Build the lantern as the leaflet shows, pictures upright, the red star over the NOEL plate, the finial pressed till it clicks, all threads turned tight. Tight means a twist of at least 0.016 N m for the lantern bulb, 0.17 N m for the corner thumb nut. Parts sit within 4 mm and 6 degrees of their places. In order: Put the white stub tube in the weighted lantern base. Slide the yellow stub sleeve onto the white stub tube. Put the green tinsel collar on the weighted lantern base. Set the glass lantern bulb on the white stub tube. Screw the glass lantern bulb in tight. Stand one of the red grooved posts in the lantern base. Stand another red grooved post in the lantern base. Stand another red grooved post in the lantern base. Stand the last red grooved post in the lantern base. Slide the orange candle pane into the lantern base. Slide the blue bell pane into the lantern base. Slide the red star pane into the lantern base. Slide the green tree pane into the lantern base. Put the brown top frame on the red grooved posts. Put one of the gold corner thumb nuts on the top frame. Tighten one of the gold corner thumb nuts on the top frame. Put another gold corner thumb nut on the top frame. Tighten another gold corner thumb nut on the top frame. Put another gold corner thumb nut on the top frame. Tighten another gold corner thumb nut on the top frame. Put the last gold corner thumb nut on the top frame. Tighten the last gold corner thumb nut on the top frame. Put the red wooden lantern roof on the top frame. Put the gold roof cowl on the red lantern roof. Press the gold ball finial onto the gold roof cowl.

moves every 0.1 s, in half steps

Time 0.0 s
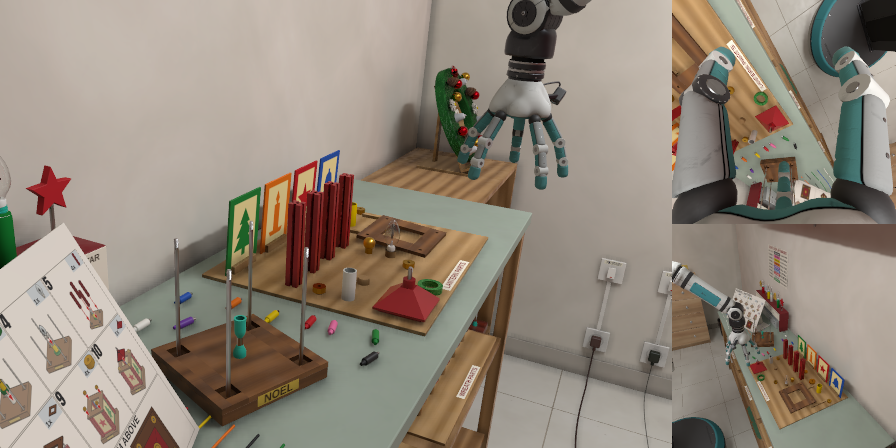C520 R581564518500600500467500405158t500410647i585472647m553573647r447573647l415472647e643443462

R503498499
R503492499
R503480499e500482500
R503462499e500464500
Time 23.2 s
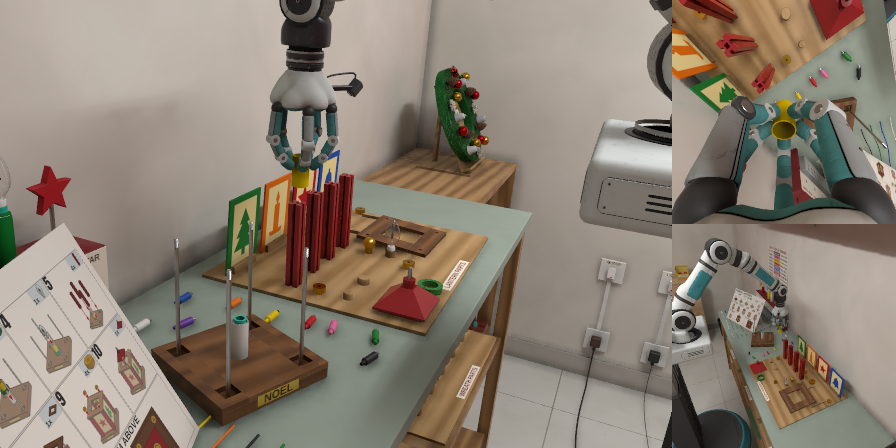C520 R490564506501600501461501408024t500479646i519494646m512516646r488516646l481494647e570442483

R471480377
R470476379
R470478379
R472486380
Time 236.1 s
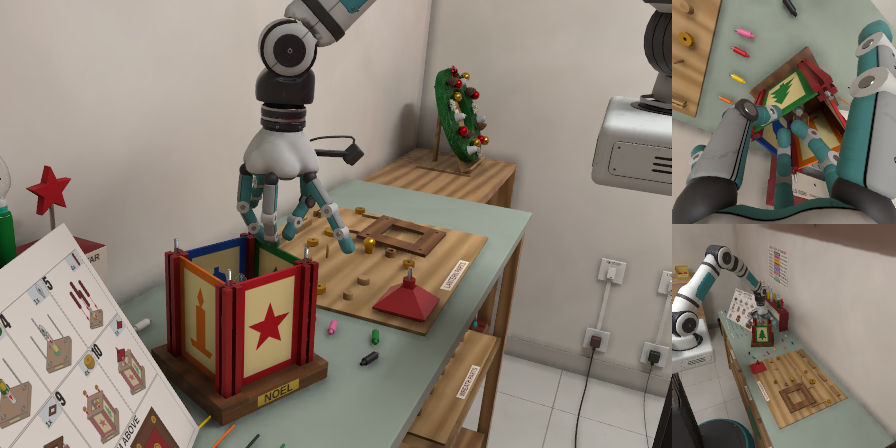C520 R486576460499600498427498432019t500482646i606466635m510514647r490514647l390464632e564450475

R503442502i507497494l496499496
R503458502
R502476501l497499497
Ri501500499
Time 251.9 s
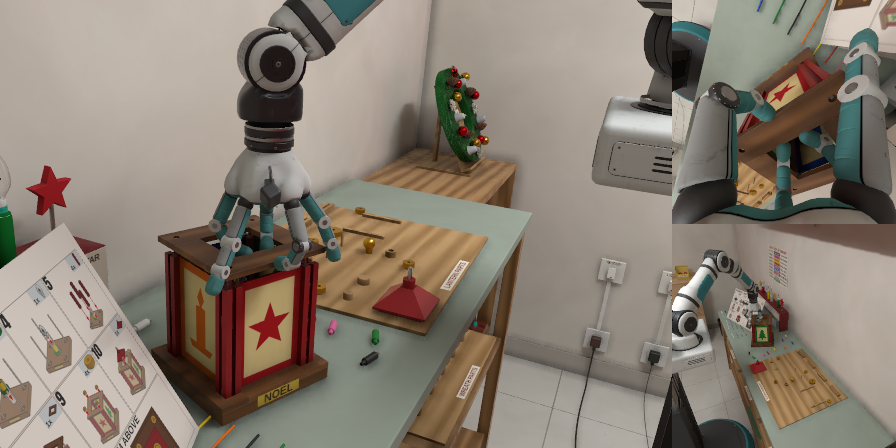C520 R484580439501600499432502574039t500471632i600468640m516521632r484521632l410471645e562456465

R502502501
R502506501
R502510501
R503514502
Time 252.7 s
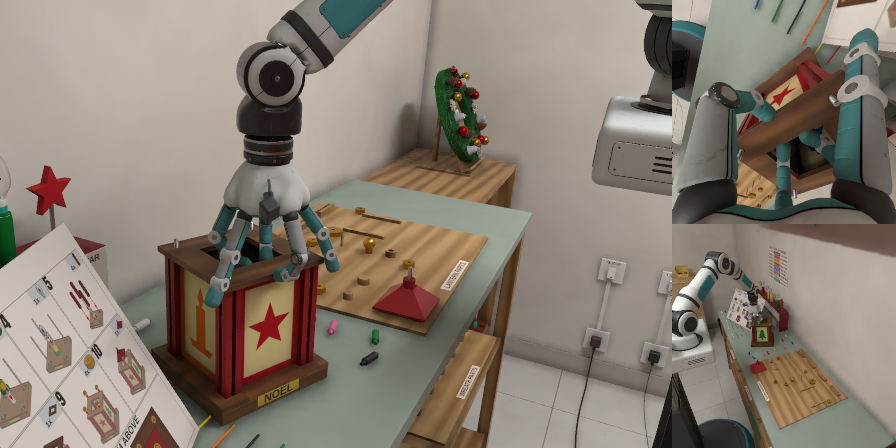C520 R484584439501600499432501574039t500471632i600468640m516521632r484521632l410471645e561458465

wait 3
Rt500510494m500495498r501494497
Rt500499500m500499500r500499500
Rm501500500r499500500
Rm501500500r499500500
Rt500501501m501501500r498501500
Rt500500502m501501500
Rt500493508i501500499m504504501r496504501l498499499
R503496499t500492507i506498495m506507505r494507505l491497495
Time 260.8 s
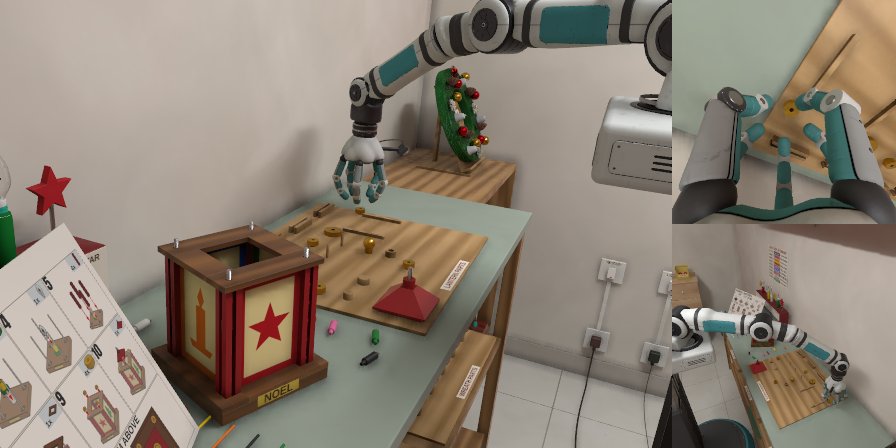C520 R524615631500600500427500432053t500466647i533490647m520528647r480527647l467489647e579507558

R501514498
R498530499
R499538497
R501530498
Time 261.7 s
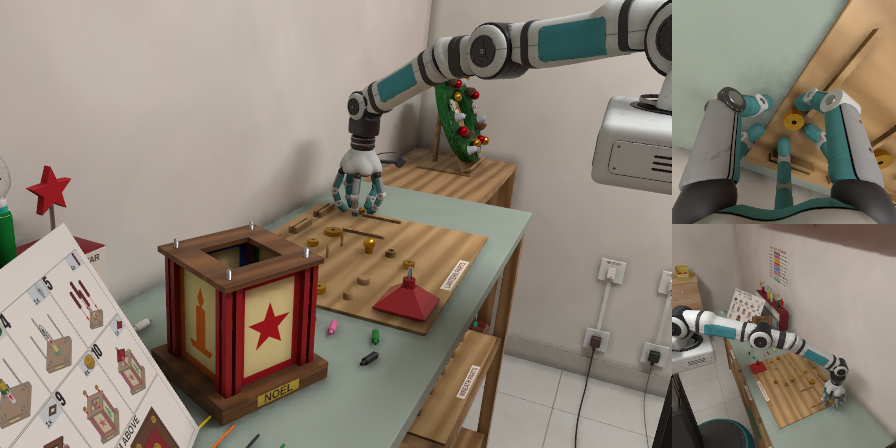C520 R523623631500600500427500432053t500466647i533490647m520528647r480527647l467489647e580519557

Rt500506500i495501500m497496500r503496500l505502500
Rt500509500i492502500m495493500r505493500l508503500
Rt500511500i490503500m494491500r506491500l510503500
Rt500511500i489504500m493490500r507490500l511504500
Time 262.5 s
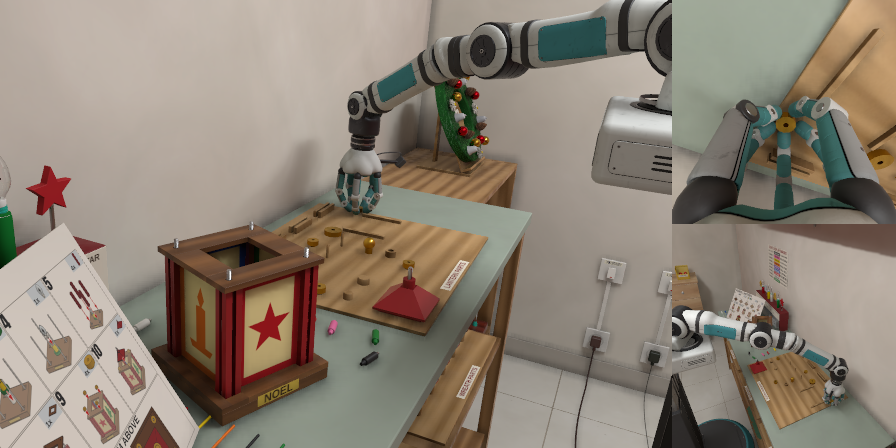C520 R523623631500600500427500432023t500482647i521493646m512517647r489515646l483495646e580518557

Rt500506496i488504495r506492495l508503495
Rt500507496i490503495m494491495r505492495l508503495
R502492497500498500500t500508496i489504494m493490494r507491494l510503494
R502468497t500509495i487505493m492488493r508489493l512504493
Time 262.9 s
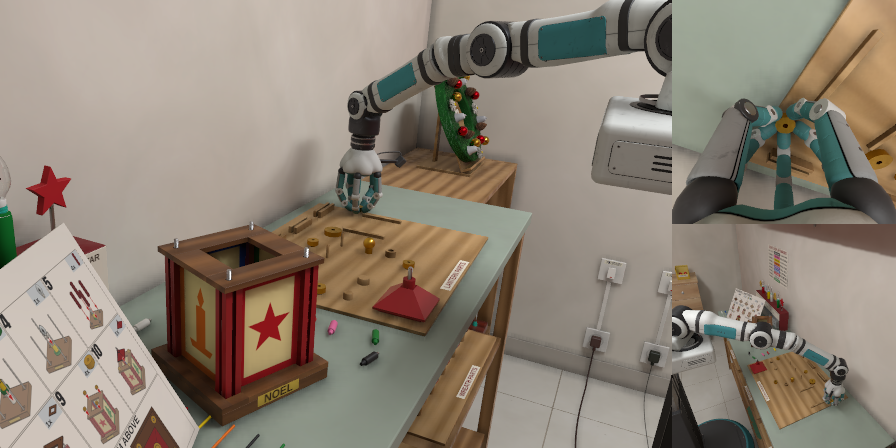C520 R523622631500600499427500431020t500483646i518494645m511516646r490514645l484495645e580518557

R499444490500498500500t500510495
R492438467500488500500i485505492m491487492r508488492l513505493
R486446438500476500500t500511494m491486491r509488492l513505492
R480452420500468500500i485505491l514505492
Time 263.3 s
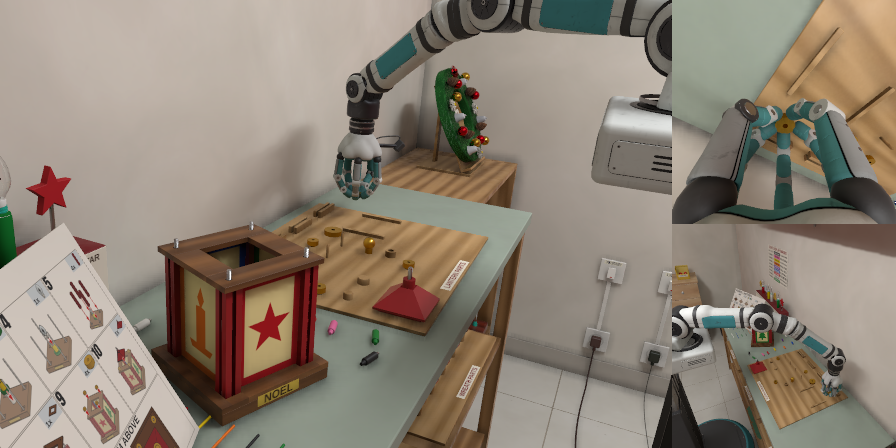C520 R521611623500600500436500423019t500483645i518494645m510516646r489514645l484495645e577498556

R472456399500460500500t500512493i483506490m490484490r510486490l516505490
R468462380500452500500t500513493i482506489m490484489
R466462372500448500500i481507489m489483489r511485489l517506489
R467462373498448499500m490483488
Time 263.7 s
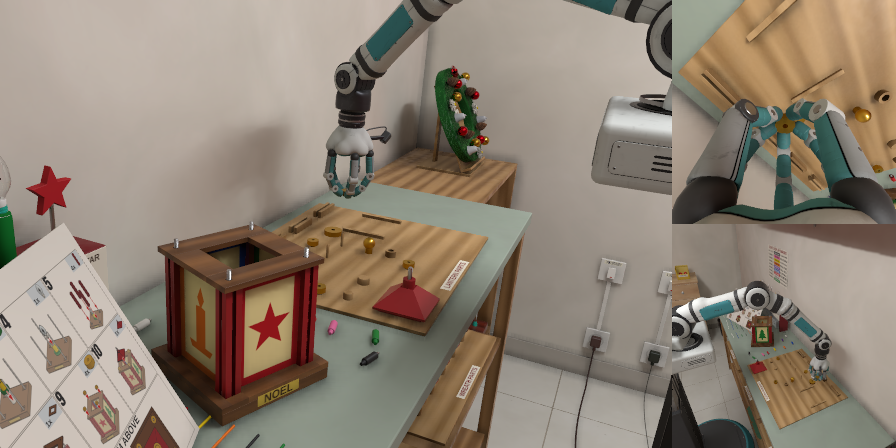C520 R513603598500600500467500406019t500483645i517494645m510515646r490514645l485495645e572477546

R466460374498450499500
R466460374498450499500
R466460374498448499500
R465460376500448500500
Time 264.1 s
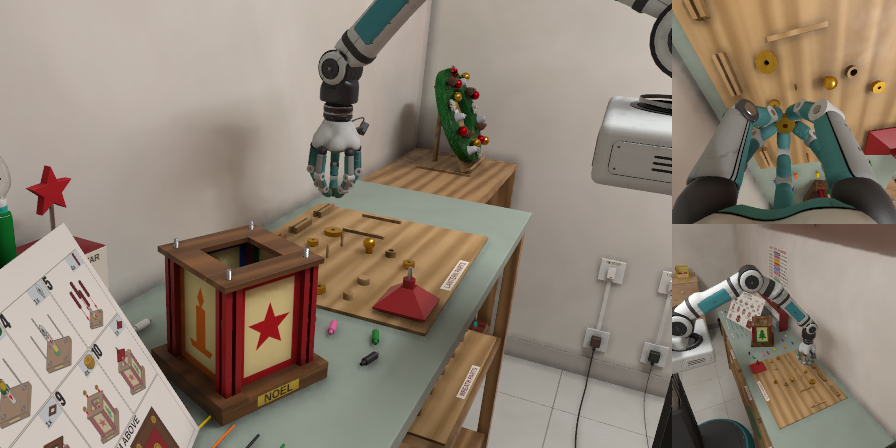C520 R505595571500600500504500400019t500483645i517494645m510515645r490514645l485495645e568463532

R465460376500450500500
R468460375498450499500
R468460375497448501500
R467460377497448501500
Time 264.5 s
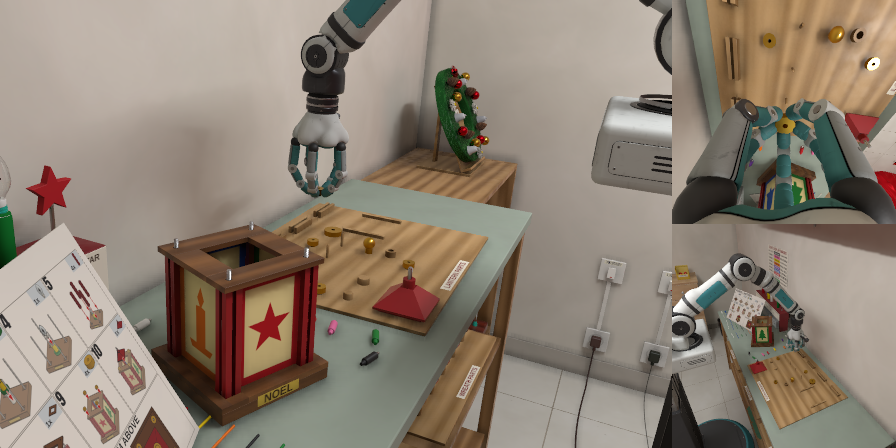C520 R498587547500600501537500407019t500483645i517494645m510515645r490514645l485495645e566454517

R467460377498450499500
R467460377498450499500
R465460376500448500500t499513493i481507488r510485490
R467460377499448502500
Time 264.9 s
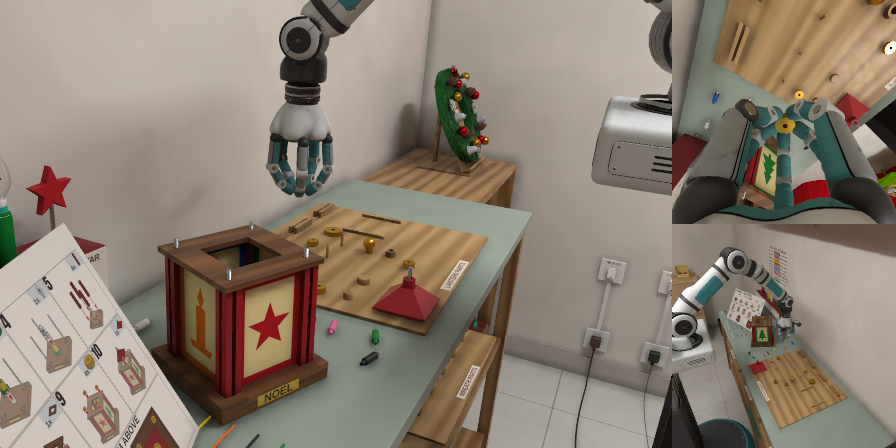C520 R489578517500600501572500431019t500483645i517494645m510515645r489513645l485495645e565449503

R467458377497450501500
R466458379498450499500
R467458377498450499500
R468456380498450499500
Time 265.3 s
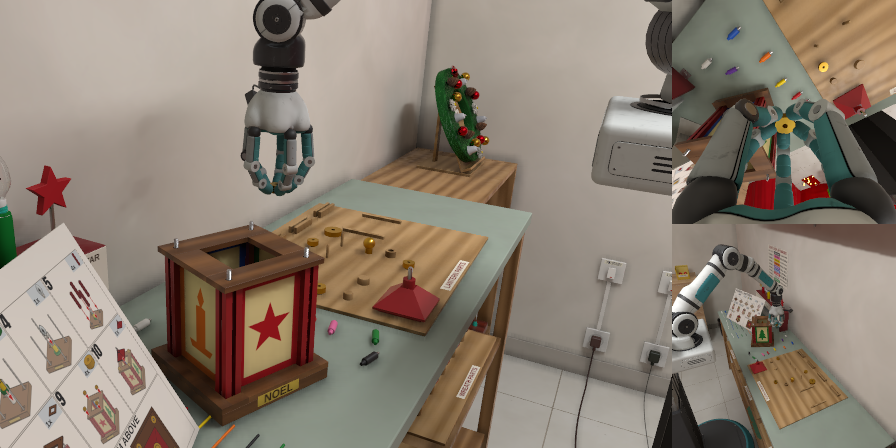C520 R481570491501600501593499463019t500483646i517494645m510515645r489513645l485495645e565448490

R470454384499452502500
R473464397499458502500
R483492431498470499500
R493518465498484499500
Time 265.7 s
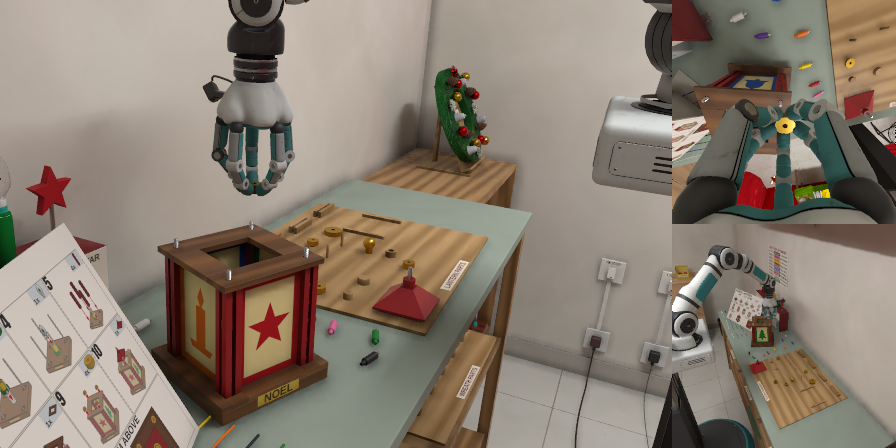C520 R476566472501600501599499489019t500483646i517494645m510515645r489513645l485495645e563450481

R498516487
hold
R503496502499500502500t499513493i481507487m491482489r509485490l517507489
hold
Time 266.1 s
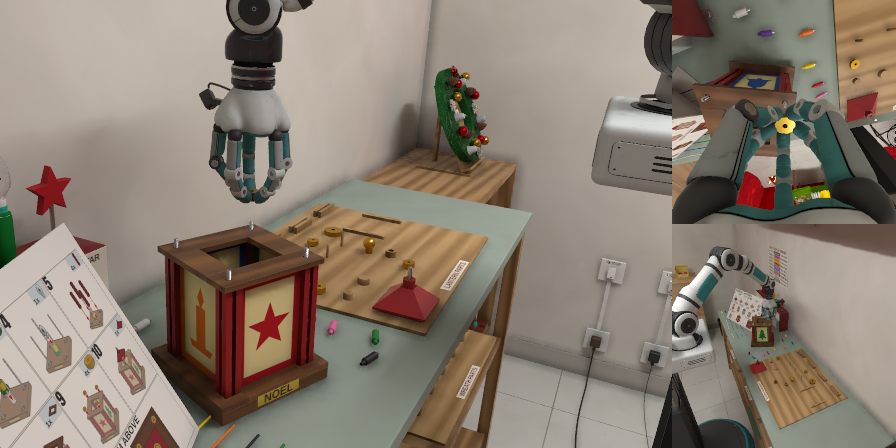C520 R475567471500600500600500490019t500483646i517494645m510515645r489513645l485495645e562451480

hold
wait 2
R503498502t499513492
R505498503t499513492l518505488
Rt499513492
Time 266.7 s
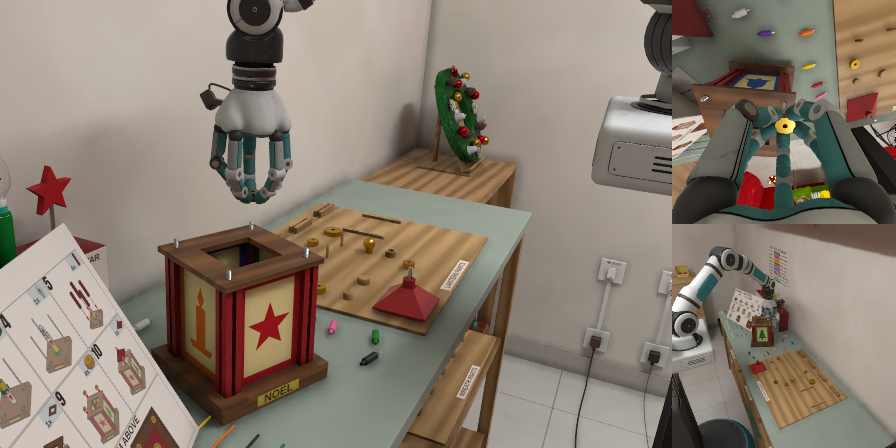C520 R476567471500600500600500490019t500483645i517494645m510515645r489513645l485495644e562451480

Rt499512493m490482488
Rt499512493l517506489
Rt499512493
Rt499512493l517507489
Rt498512493
Rt498512493
Rt498512493
Rt498512493
Rt498512493
Rt498512493i480508487
R502510501t498512493
R502528501t498512493l517506489
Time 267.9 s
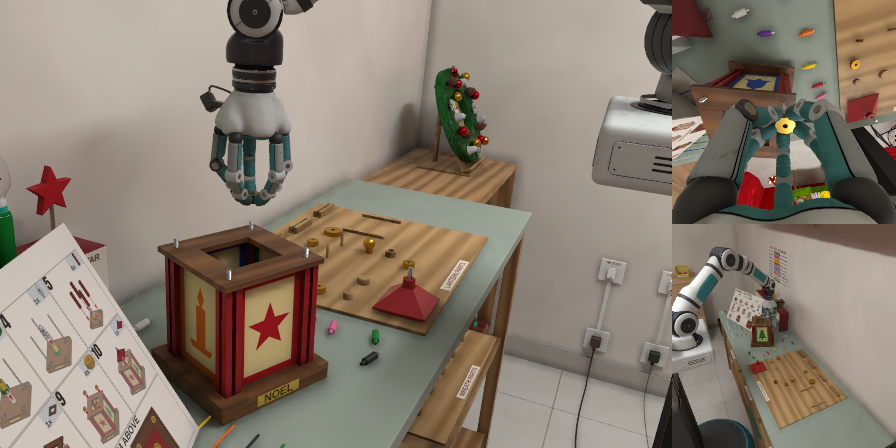C520 R475569471500600500600500490019t500483645i517494645m510515645r489513645l485495644e562452480

R502534501t498512493r509486491
R502528501t498512493
R502516501t498512493
Rt498512493l518506489
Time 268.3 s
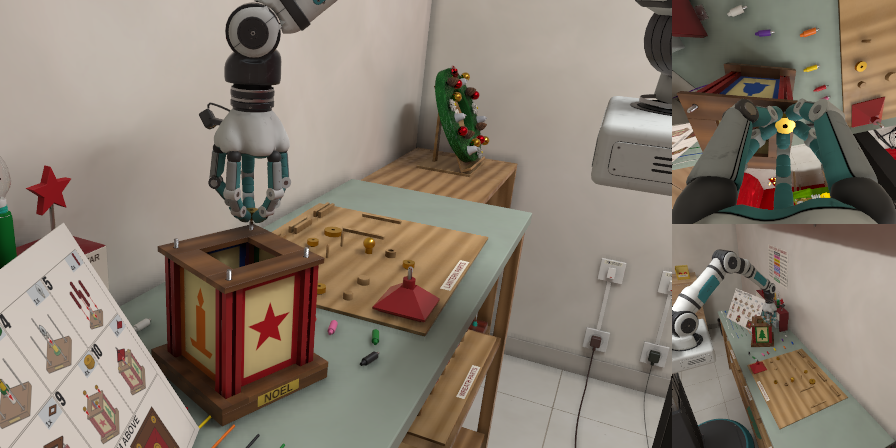C520 R475575471500600500600500490019t500483645i517494645m510515645r489513645l485495644e560455480

R504504500t498512493
R504508500t498512493
R503508502t498512493
Rt498512493
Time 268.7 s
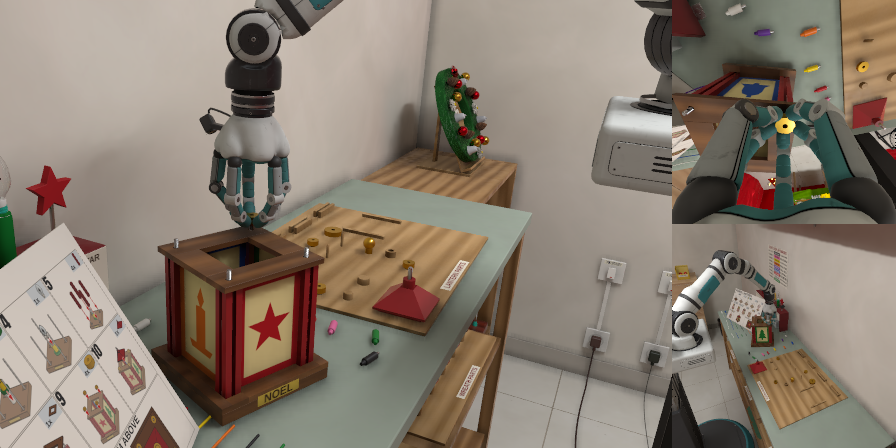C520 R475576471500600500600500490019t500483645i517494645m510515645r489513645l485495645e559456480

R502496501t498512493
Rt498512493r510485490
Rt498512493
Rt498512493l518506488
Rt498512493
Rt498512493
Rt498512493
Rt498512493r510486490
Rt498512493
Rt498512493
Rt498512493
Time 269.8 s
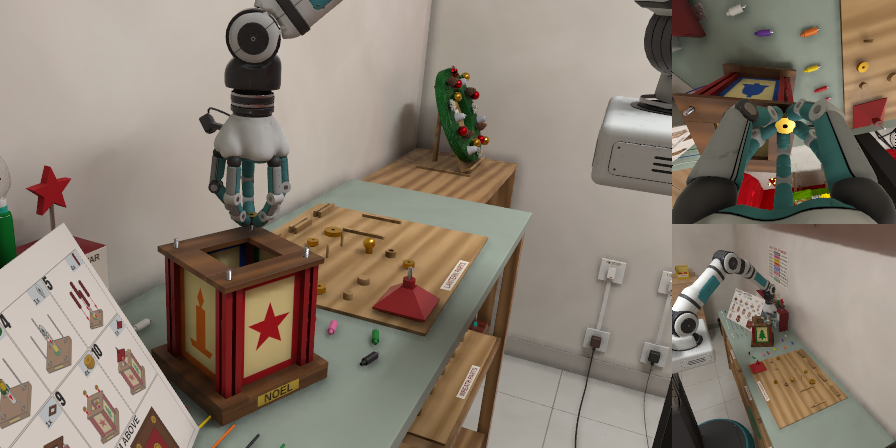C520 R475576471500600500600500490019t500483645i517494645m510515645r489514645l485495644e559456480

R504500500501500498500t498512493
R504504500504500498500t498512493
R503508499505514496500t498512493l518507488
R503506499504554498500t498512493
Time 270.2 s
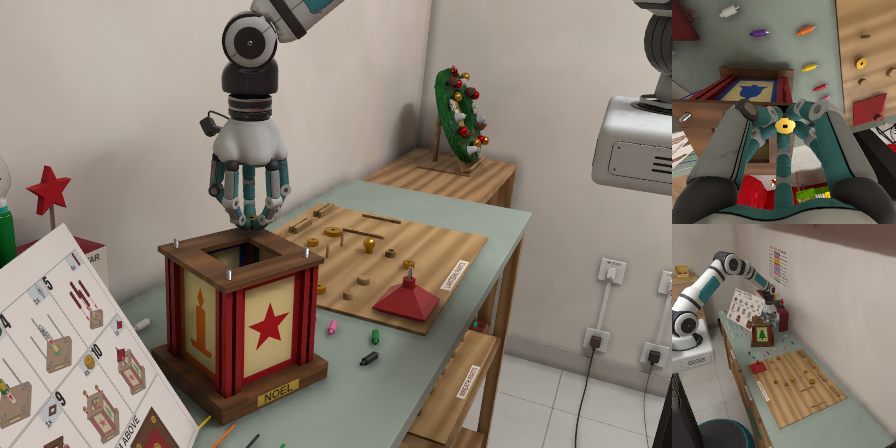C520 R475577471502600502599498486019t500483645i517494645m510515645r489514645l485495644e558457479

R502502501501590498500t497512493
R502498501500608500500t497512494r509485490
R502500501500612500500t497512494i481508487
R502500504500614500500t497512494l519506488
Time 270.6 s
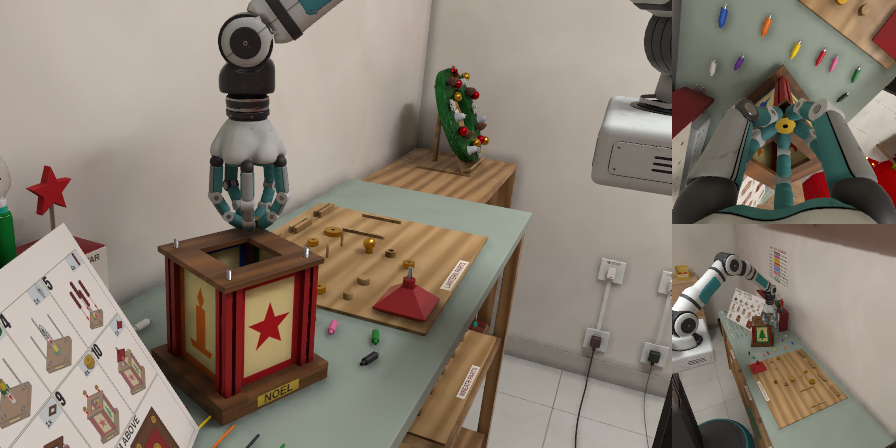C520 R475578471504600500556498417019t500483645i517493645m511515645r489514645l485495644e558458480

R502500504500614500500t497512493
R502500504500610500500t497512493
R503500502500608500500t497512493i481509487
R503500502499608502500t497511493
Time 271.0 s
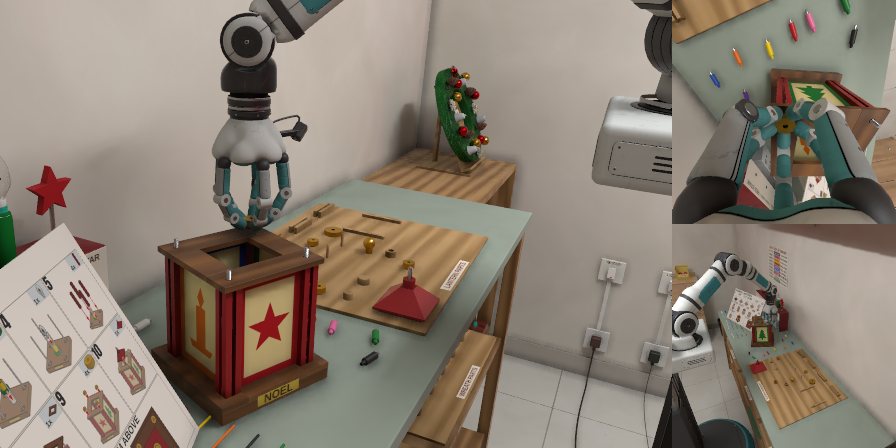C520 R475578472503600497478498402019t500483645i517493645m511515646r489514645l485495644e558458481

R503500502499610502500t497512493m489482487
R503500502500610500500t497512493
R503500502498608499500t497512494
R503500502500606500500t497511494
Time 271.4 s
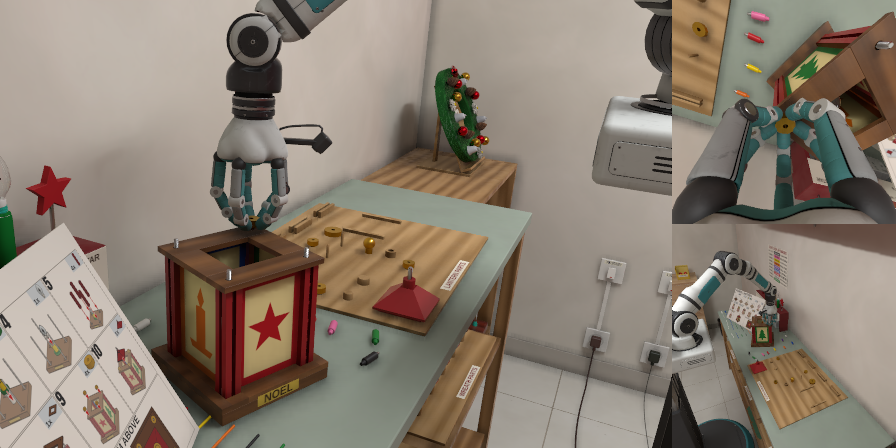C520 R475578472500600496414498448019t500483645i517493645m511515645r489513645l485495644e559456481

R503500502500604500500t497512494
R503500502499604502500t497512494
R503500502499604502500t497512494
R503500502500602500500t497512494r509485491l518506488
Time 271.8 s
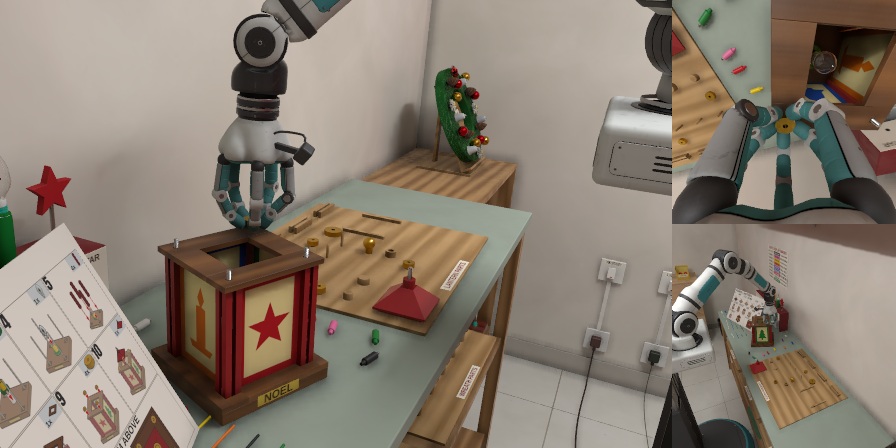C520 R476578472497600497403498522019t500483646i517493645m511515645r489513645l485495644e560455481

R503500502500600500500t497512493
R503500502500598500500t497512493
R503500502500598500500t497512493
R503500502500600500500t497512493
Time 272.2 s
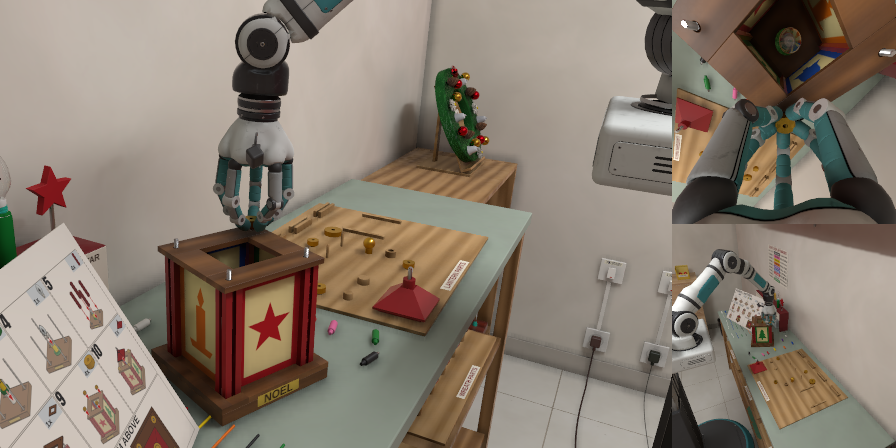C520 R476578472497600500442498582019t500483645i517493645m511515645r489513645l485495644e560454480

R502500501502600501500t497512493
R502500501502598501500t497512493
R502500501500598500500t497512493
R502500501500602500500t497512493
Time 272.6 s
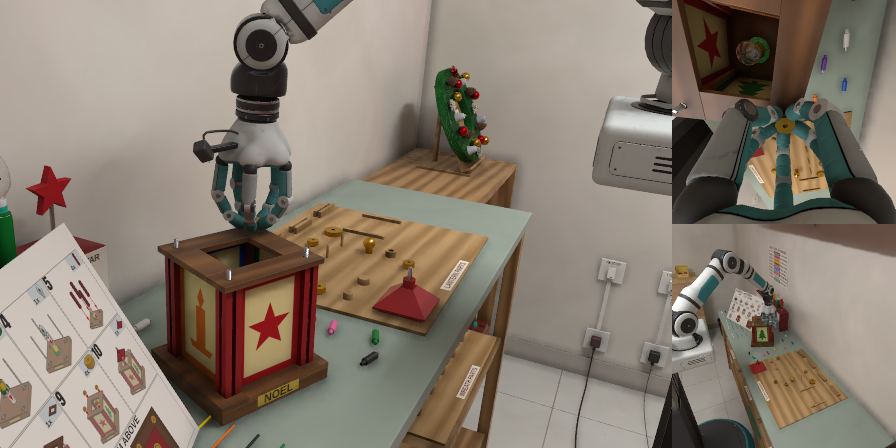C520 R476578471498600502512498599019t500483645i517493645m511515645r489513645l485495644e560455479

R502500501502604501500t497512494
R502500501502604501500t497512494
R502500501500604500500t497512494r509485490
R502500501500604500500t497512493
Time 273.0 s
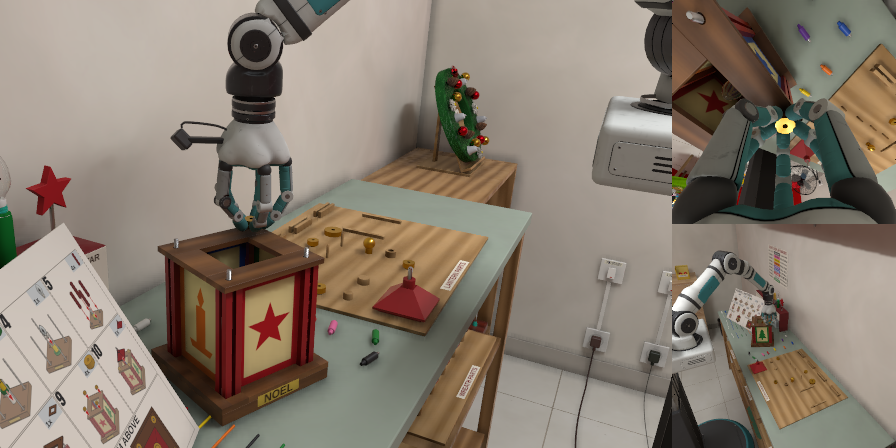C520 R476578471500600504578498563019t500483646i517494645m511515645r489513645l485495644e559456479

R502500501502600501500t497512493
R503500502502564501500t497512493
R503500502t497512493l518507488
Rt497512493
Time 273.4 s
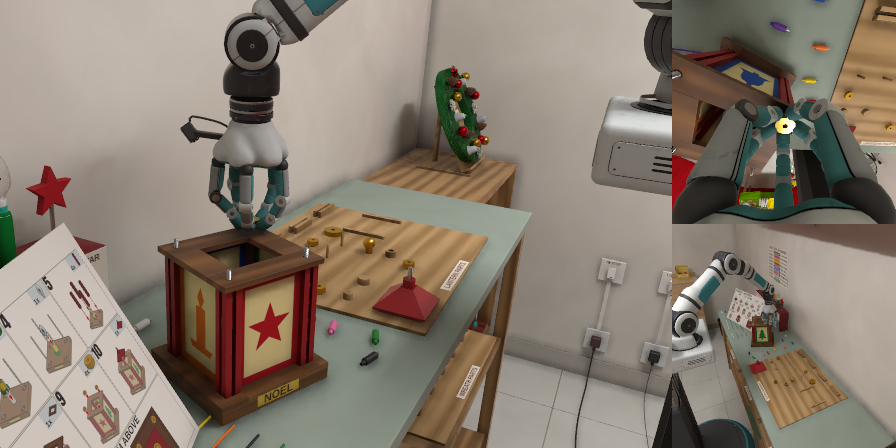C520 R475578471501600504596498529019t500483645i517494645m511515645r489513645l485495644e559457479

R503500502500500500500t497512493
Rt497512494
Rt498509496i485507491m491486491r507489493l514505492
Rt499503499i495503498m497495498r503496498l505502498
R503500502500498500500t500500499i501500500m501500500r500501500l499500500
R503500502t500499500
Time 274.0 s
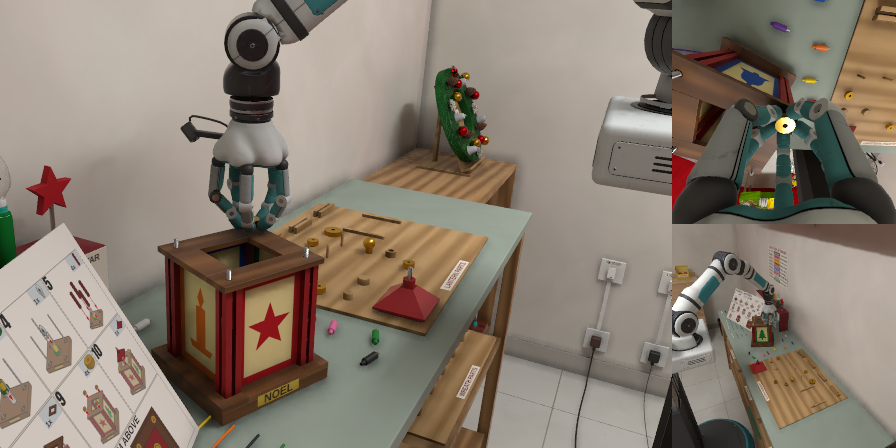C520 R475578471501600504596498529022t500482646i519493646m512516646r489514646l483494645e558457479

R503498502500496500500t500499499m500500499r499500499
R503496502500492500500i500500499m500501500r499500500l500500499
R503494502500482500500t500497500i502499500m502502500r498502500l498499500
R503494502498448499500t500494500i505499500m504504500r496505500l494498500
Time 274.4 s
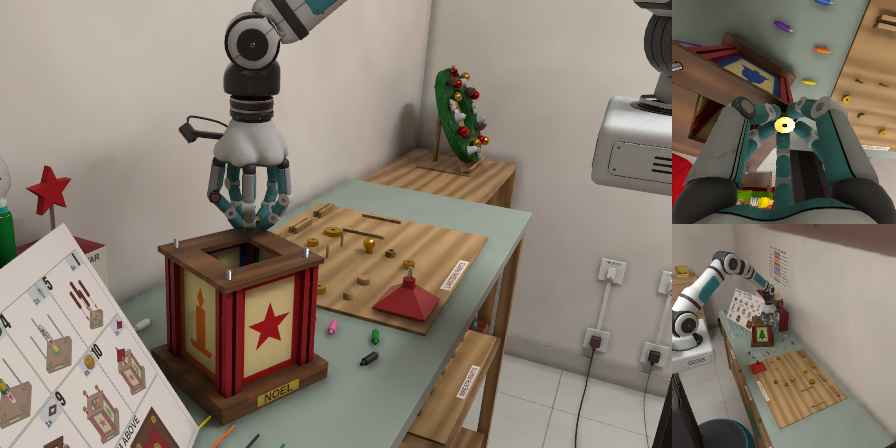C520 R476577471501600504592497540026t500479646i520492645m512517646r487515646l482494645e559457479

R502496501498414496500t500494500i506499501m503504500r497505500l492498501
R502496501498398496500t500496501r498504501l494499502
R502496501499396497500i502500501m501501501r499503501
R503496502498396499500r500502501
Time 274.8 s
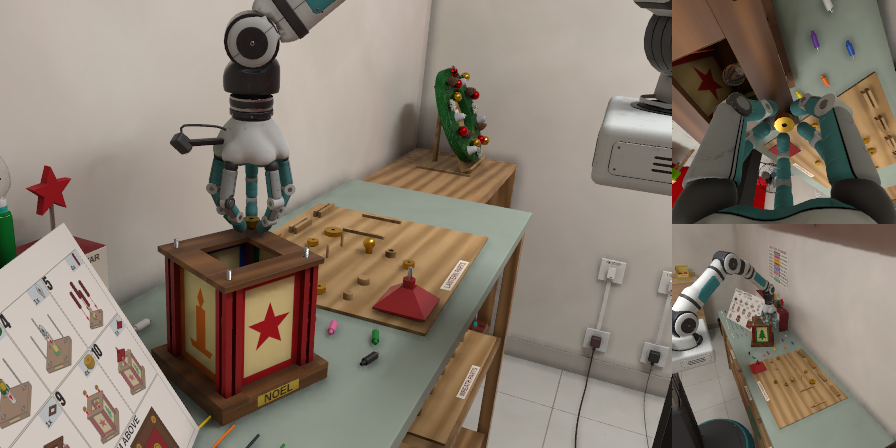C520 R475577471501600504541496591035t500474647i525492646m515521646r485520646l475492647e559457479

R504498500497396498500
R503498502498394496500
R502498501499394497500
R502496501499396497500
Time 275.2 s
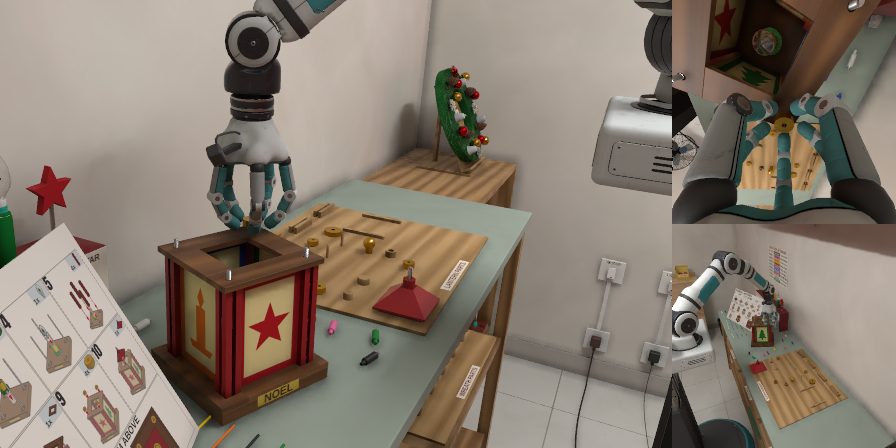C520 R475577471501600503465497593036t500474647i525492646m515521647r485521647l475492647e559456479

R504496500498396496500
R503496502497394498500
R502498501498394499500
R502496501498396499500
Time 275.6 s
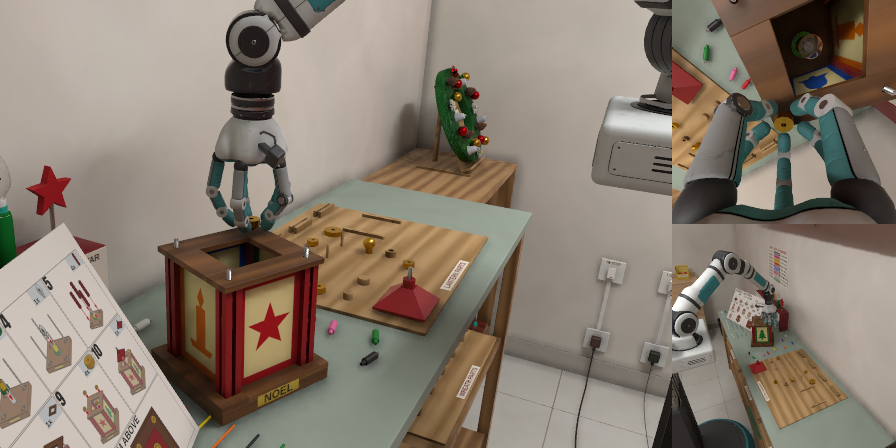C520 R475577471501600502409500542036t500474647i525492646m515521647r485521647l475492647e559456479

R504496500499396497500
R503496502499394497500
R503498502498394499500
R502498501498396499500
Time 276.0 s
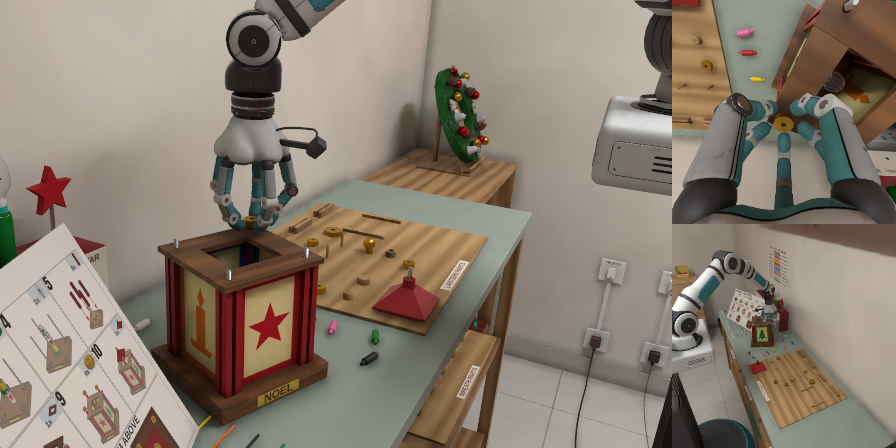C520 R476577471501600501406501466036t500474647i525492646m515521647r485521647l475492647e559456479

R503496502498396499500
R503496502498394499500
R503498502498394499500
R502498501500396500500
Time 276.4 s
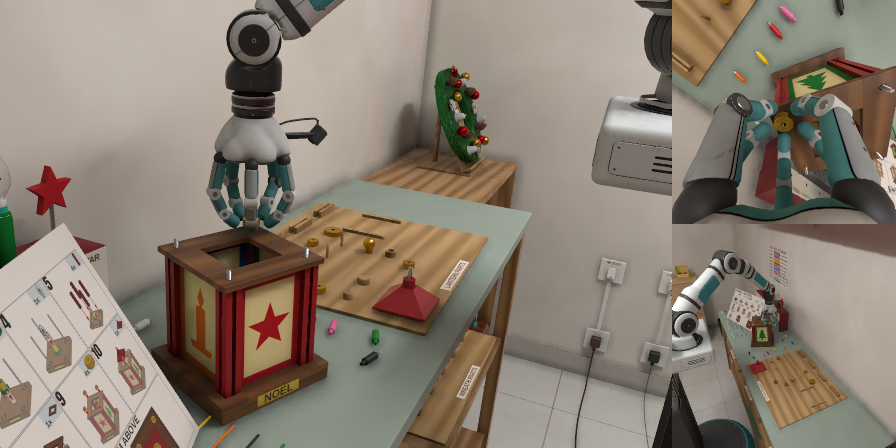C520 R476577471501600501457501410036t500474647i525492646m515521647r485521647l475492647e559456480

R502496501500396500500
R503496502500394500500
R503498502498394499500
R503500502498396499500
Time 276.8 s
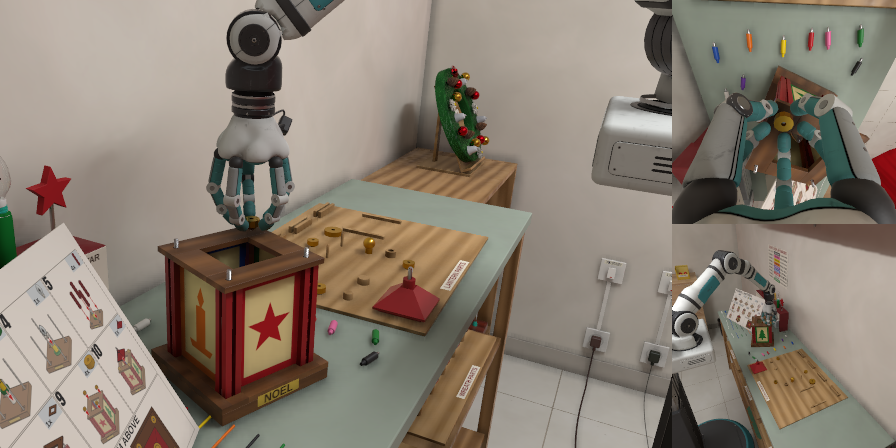C520 R476577471501600500533500406036t500474647i525492646m515521647r485521647l475492647e559456480

R502500501500396500500
R502500501500394500500
R504500500500394500500
R503500502497396501500
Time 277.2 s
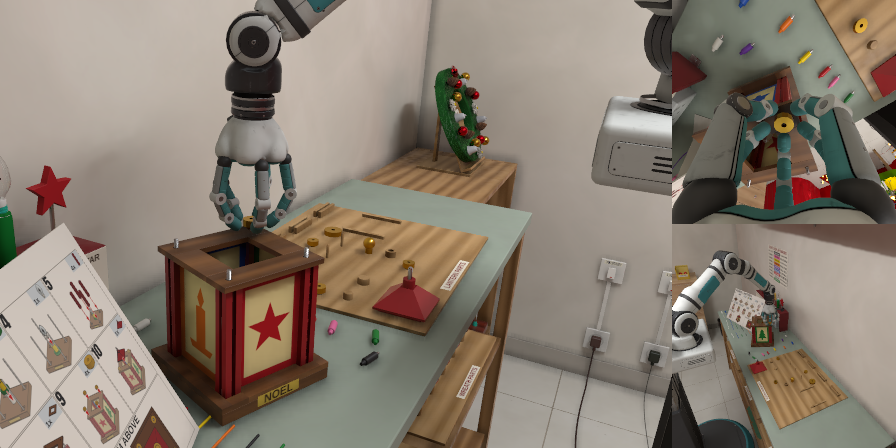C520 R476577471500600501590500456036t500474647i525492646m515521647r485521647l475492647e559456480

R503498502497406501500
R502496501499442502500
hold
R502498501500498500500
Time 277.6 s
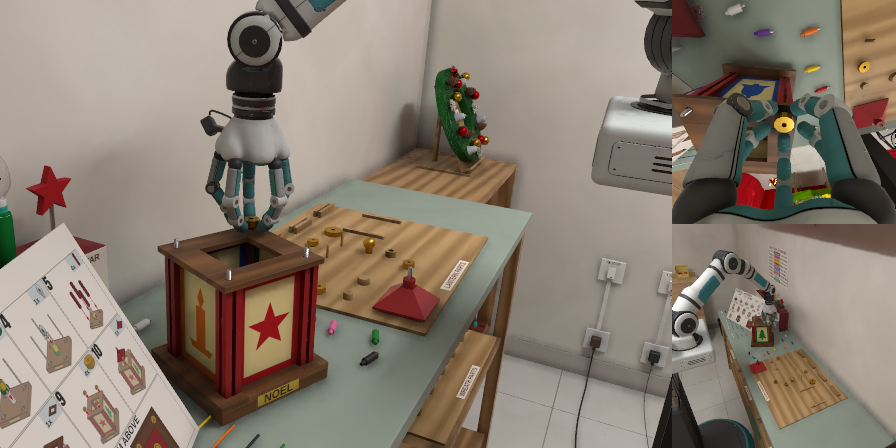C520 R475577471500600500599500490036t500474647i525492646m515521647r485521647l475492647e559456480

R503498502
hold
Rt500502500i499500500m498498500r501498500l502500500
Rt500505500i495502500m497496500r503496500l505501500
Rt500505500i492503500m497496500r503496500
